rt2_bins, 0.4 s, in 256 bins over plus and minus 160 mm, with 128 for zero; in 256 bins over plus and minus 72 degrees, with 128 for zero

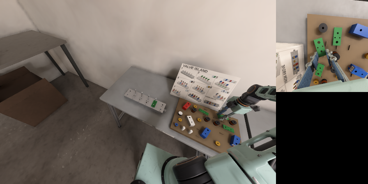R 527 -286 44, -1 2 -100, -97 -25 0, 30. Base. Head 24 50. Camera -10 166 695, 59 26 -77, 40 -92 0

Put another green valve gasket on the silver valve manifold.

0 114 139 144 127 128 107 216 128 128 128 128 128
